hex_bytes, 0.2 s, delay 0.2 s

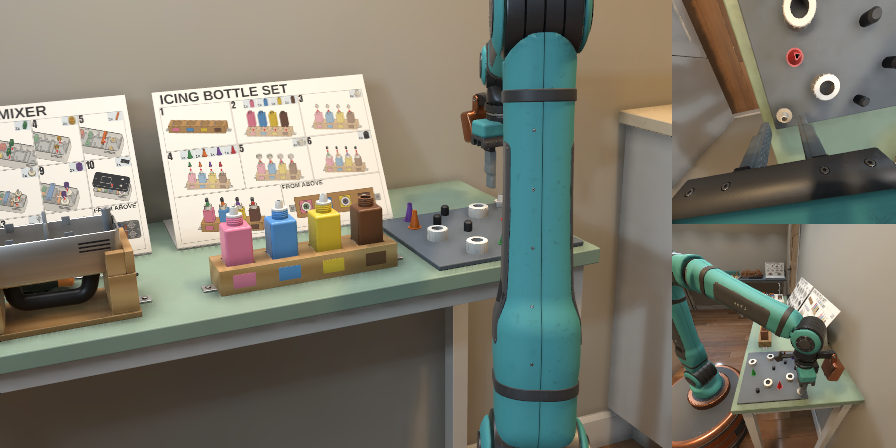R 307 441 1604, 0 100 0, -94 0 -35, 36. Camera 506, -1 31 95, 100 4 0

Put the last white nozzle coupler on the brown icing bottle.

8037FD88B800800800AC3
